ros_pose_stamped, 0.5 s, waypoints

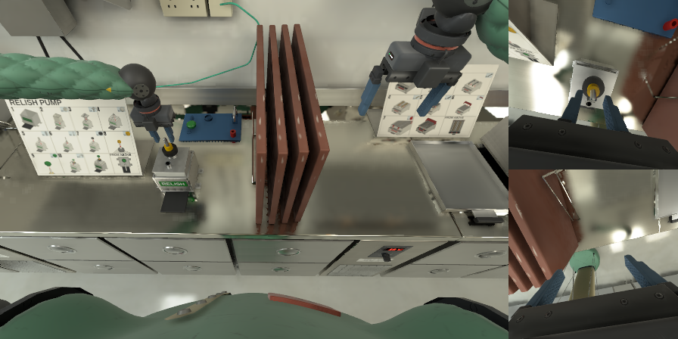R 508 -269 1345, 0 0 -100, 0 -100 0, 110. L 650 311 1092, 0 -1 -100, 2 -100 1, 38. Base. Camera 137 2 1649, 58 1 -82, 2 -100 0
right_pose: {position: {x: 0.5079, y: -0.2686, z: 1.3452}, orientation: {x: -1.000, y: -0.001, z: 0.001, w: 0.000}}
right_gripper: {position: 0.1100}
left_pose: {position: {x: 0.6496, y: 0.3115, z: 1.0921}, orientation: {x: 1.000, y: 0.012, z: 0.001, w: 0.005}}
left_gripper: {position: 0.0377}
base: {forward: 0.0000, left: 0.0000, turn_left: 0.000}

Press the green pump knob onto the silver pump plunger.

right_pose: {position: {x: 0.5079, y: -0.2689, z: 1.3451}, orientation: {x: -1.000, y: -0.001, z: 0.001, w: 0.001}}
left_pose: {position: {x: 0.7179, y: 0.3121, z: 1.1176}, orientation: {x: 1.000, y: 0.011, z: 0.000, w: 0.000}}
left_gripper: {position: 0.0637}
base: {forward: 0.0000, left: -0.0002, turn_left: 0.000}
